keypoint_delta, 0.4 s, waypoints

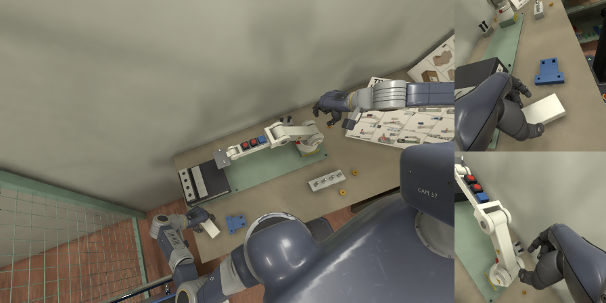R 248 702 413, 0 100 0, -71 0 71, 21, tips 15 22 124, 15 72 126, 7 43 74, -10 40 66, -22 39 60. L -218 1012 93, 18 96 -20, -75 0 -66, 36, tips 15 -12 125, 15 -82 126, 6 -43 74, -10 -41 66, -22 -39 59. Base. Camera 1065, -12 91 40, 99 13 0

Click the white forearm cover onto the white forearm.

R500500500497500503503500497t500500500i500500500m500500499r500500500l500500500 L498530501499500502499499503t500500500i500500500m500500500r500500499l500500500 B500500500
